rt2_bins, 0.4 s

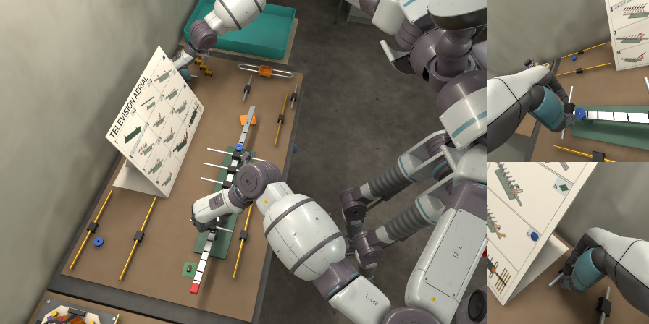R 793 -474 30, 0 18 -98, 100 1 0, 15, tips 23 33 153, 23 81 155, 9 56 79. L 708 179 133, 0 -1 -100, -99 -14 1, 14, tips 21 -33 153, 23 -81 154, 9 -55 79. Base. Camera 730 688 1119, -11 -58 -80, -99 13 5

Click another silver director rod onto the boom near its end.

0 128 128 128 128 128 128 255 128 129 128 128 128 128 128 128 128 130 137 117 129 128 135 255 128 128 128 128 128 128 128 128 128 128 128 128
